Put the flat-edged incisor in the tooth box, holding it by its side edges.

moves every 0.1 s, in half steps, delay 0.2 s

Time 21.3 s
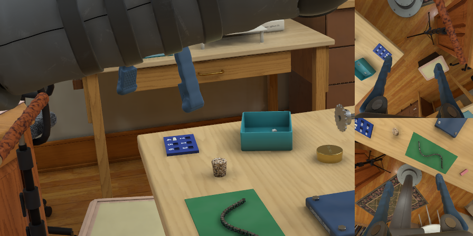C520 R489564451500600500570500428124e527510378 L453570552500600500430500572124e372522559

hold
L502502499501502502500
L505504496501508504500
L510506492503516507500
L515510490504524511500
L522512485506532517500
L526514484507536519500
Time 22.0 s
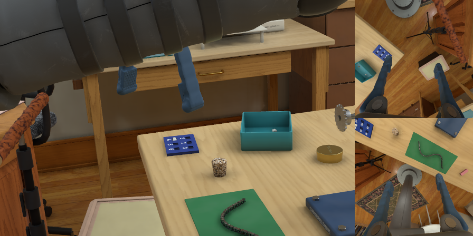C520 R489564451500600500570500428124e527510378 L454571552497600501434497576124e376521558

L528514483507538519500
L525516482507538519500
L525516482508538521500
L526516484508540521500
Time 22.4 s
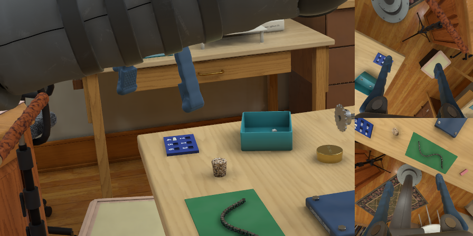C520 R489564451500600500570500428124e527510378 L459574549486599508456487589124e387520556

L528516483508540521500
L528516483507540519500e557484476
L528516483509538518500e556476474
L526514484509538518500e554480473
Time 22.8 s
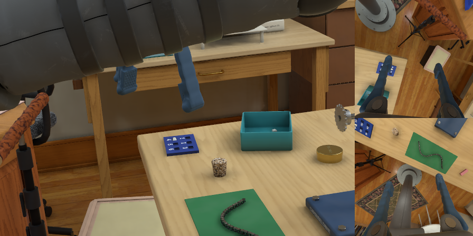C520 R489564451500600500570500428124e527510378 L464577546477596515478480595124e398519552

L526516484507538519500e553488471
L528516483507540519500e553490471
L528514485507540519500e552492469
L528514483507540519500e552494467
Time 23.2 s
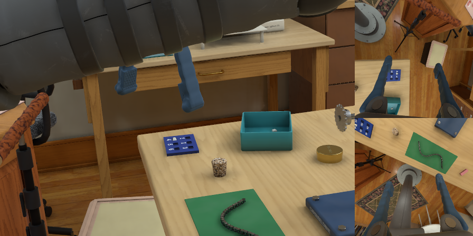C520 R489564451500600500570500428124e527510378 L468579543471592526503474597124e408516547

L528514483507538519500e549494466
L528516483507538519500e547498467
L530514482509538518500e545502468
L530514482509540518500e543500466
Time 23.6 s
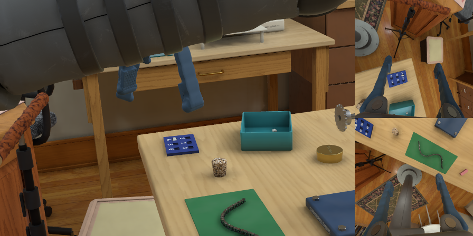C520 R489564451500600500570500428124e527510378 L473582540468587537529472591124e416515541

L528516485508540521500e541504467
L528516485508540521500e539504468
L528516483507538519500e537504467
L530514482507538519500e533506470
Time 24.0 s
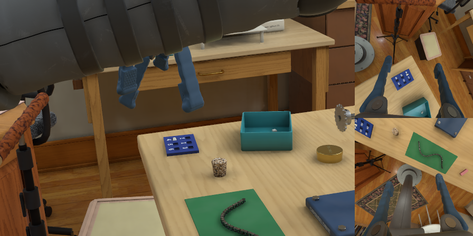C520 R489564451500600500570500428124e527510378 L479585537468580550556473578124e424516535

L530514482507538519500
L530516484507540519500
L530516484507540519500e526514473
L530514482507540519500e526512473
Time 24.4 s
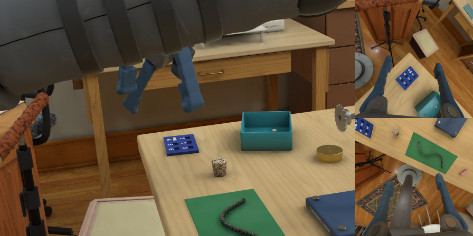C520 R489564451500600500570500428124e527510378 L484588534472574561576478561124e430518530

L530514482507540519500
L530516482507540519500
L527522487507538519500e518520480
L526530490509538518500e513524484
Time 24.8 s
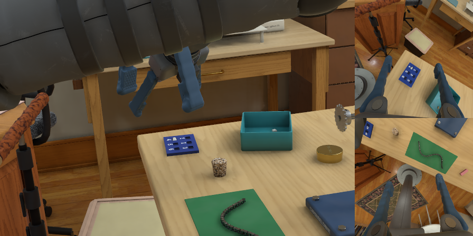C520 R489564451500600500570500428124e527510378 L489590531480569570591486540124e434521526

L519542499509536518500
L512554504506536517500
L508552510505530513500
L504544509504522509500
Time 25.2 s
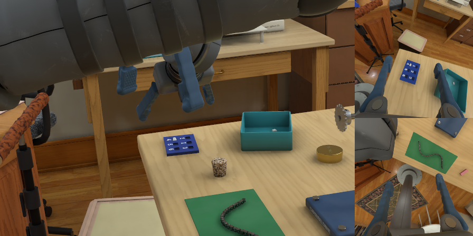C520 R489564451500600500570500428124e527510378 L493596530487564576598494521124e435527524

L501530508502514506500
L500516504
hold
hold
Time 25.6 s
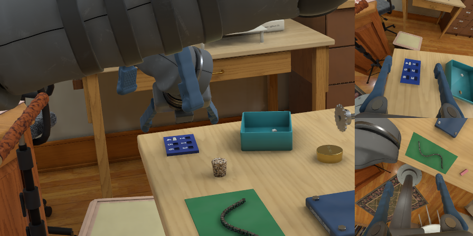C520 R489564451500600500570500428124e527510378 L494603532494562578600500508124e434534526

hold
L500506500500500500460
L500512500500500500460
L500524500501498502460
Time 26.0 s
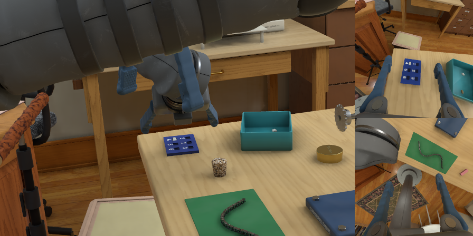C520 R489564451500600500570500428124e527510378 L494603532494562578600500508124e434534526

L500532500
L500534500500498500462
L500532500
L500526500
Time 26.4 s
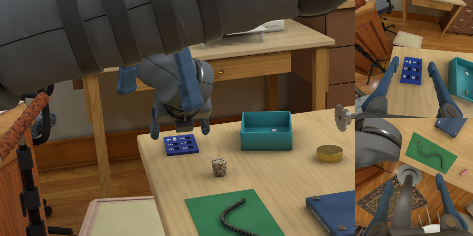C520 R489564451500600500570500428124e527510378 L494608532493562578600501509084e434538524

L500520500
L500514500
L500508500
L500508500
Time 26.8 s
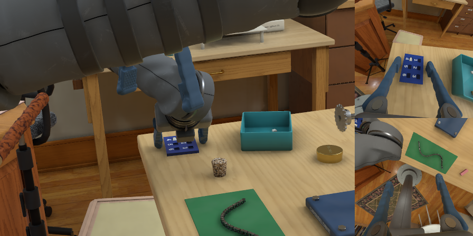C520 R489564451500600500570500428124e527510378 L494612532493562578600500509075e434540524

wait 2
L500508500500500500490
L500508500500500500490
L500508500500500500490
L500508500
L500508500498500501490
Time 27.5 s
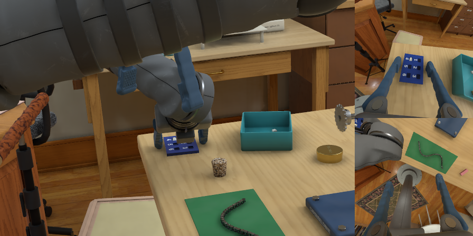C520 R489564451500600500570500428124e527510378 L494612532493561579600500509068e435540523

hold
L498508501
hold
L498508501498500501493
L498508501498500501504
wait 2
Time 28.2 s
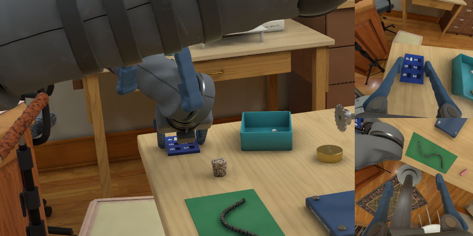C520 R489564451500600500570500428124e527510378 L494612532493561579600500509062e435541523

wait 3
L498504501497500499500
L498500501494500500500
L502494499489496500500
L506486498485492499500
L511482496481484496500
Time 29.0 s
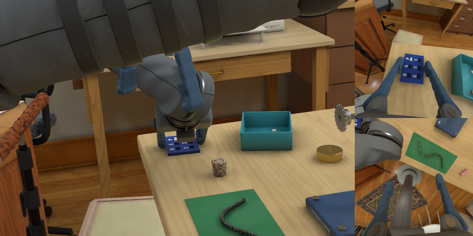C520 R489564451500600500570500428124e527510378 L494612531493563577600501509062e434540524

L515484494477476496500
L517488494474472495500
L519490493472470494500
L518490491471470492500
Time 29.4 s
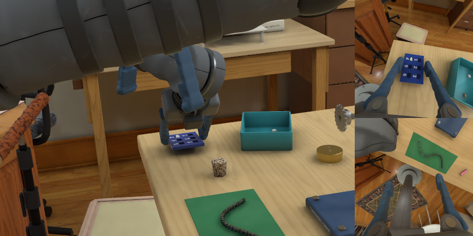C520 R489564451500600500570500428124e527510378 L496609531485573567598501522062e435538524

L516492492472470489500
L517492494474468488500
L515492494474468488500
L513492495473470487500
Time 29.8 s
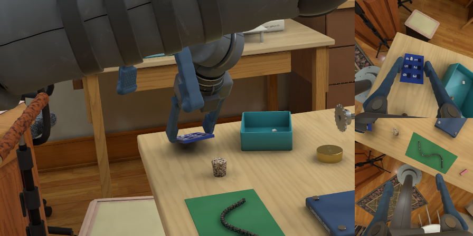C520 R489564451500600500570500428124e527510378 L499608529478584550592500540062e436537523

L511494496473472485500
L505496502471478481500
L501498504469486480500
L497500508468494478500
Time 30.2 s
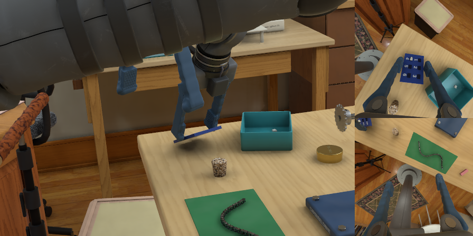C520 R489564451500600500570500428124e527510378 L501607529479593531584501555062e434536525

L495500508465498477500
L495500508468500478500
L495500508471500479500
L495500508471500481500
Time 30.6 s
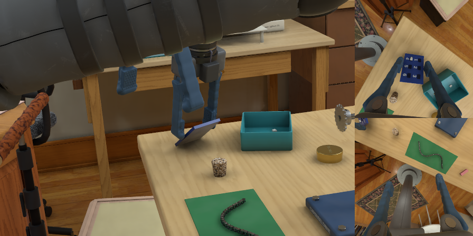C520 R489564451500600500570500428124e527510378 L500607530491599512582501557062e424539535

L493502509474500482500
L493502509475500484500
L495502508475500484500
L495502508475500484500
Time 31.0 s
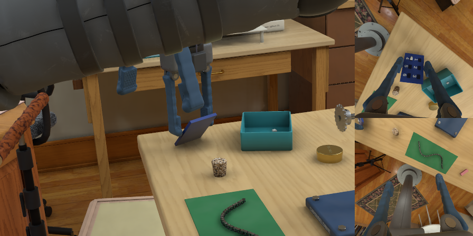C520 R489564451500600500570500428124e527510378 L499606532503600496582500557062e415543542

L495502508475500484500
L493502509475500484500
L494502507475500484500
L494502507475500484500
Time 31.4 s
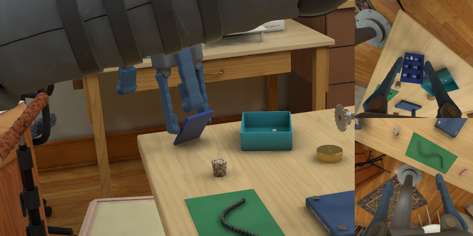C520 R489564451500600500570500428124e527510378 L499606533513597481582501557062e407547546

L492504507475500484500
L493504509475500484500
L493504509475500484500
L495504508475500484500
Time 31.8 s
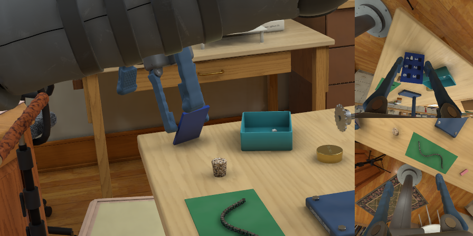C520 R489564451500600500570500428124e527510378 L498606534523591466583500556062e400552548

L494504507477500485500
L494504507478498487500
L494504507480500488500
L496504506483500489500
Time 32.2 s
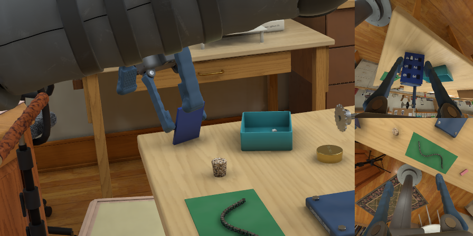C520 R489564451500600500570500428124e527510378 L497606536532582453583500556062e394557548

L497506503487500494500
hold
hold
hold
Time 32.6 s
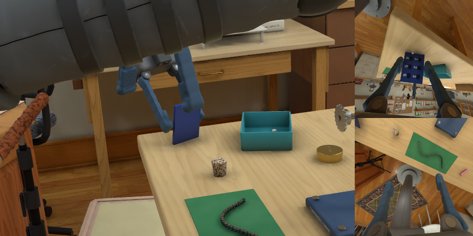C520 R489564451500600500570500428124e527510378 L496606537537576446582500557062e392559548

hold
hold
L499502498503502503500
L499498496507502506500
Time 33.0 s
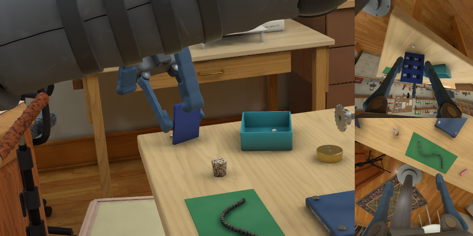C520 R489564451500600500570500428124e527510378 L496606537537576446582500557062e392559548

L502494493515506511500
L503490490521508516500
L506490487529510519500
L506492487531512520500
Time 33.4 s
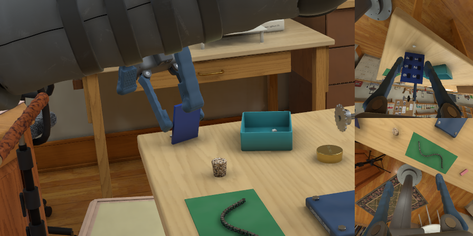C520 R489564451500600500570500428124e527510378 L496605536531581451584501554062e395556548

L506494487534514521500
L506496487536514521500
L504496488538512520500
L504498488537512518500
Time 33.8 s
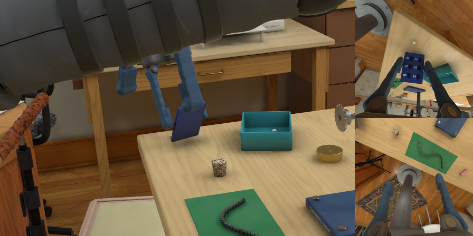C520 R489564451500600500570500428124e527510378 L497604533517593466588501548062e403550547

L503500486537514518500
L503500486537514518500
L501502487539514517500
L501502487538512515500
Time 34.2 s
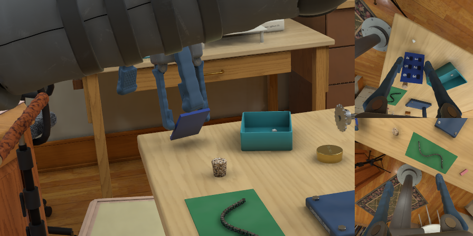C520 R489564451500600500570500428124e527510378 L498604531505599487591501541062e411544544

L501502487538512515500
L502502489537512514500
L501504487537514514500
L501504487539514513500
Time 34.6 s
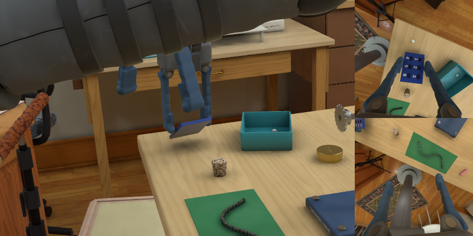C520 R489564451500600500570500428124e527510378 L498604529495599511594501534062e419540539

L499504487539514513500
L499504487540512510500
L498504488540512508500
L498506488540512508500
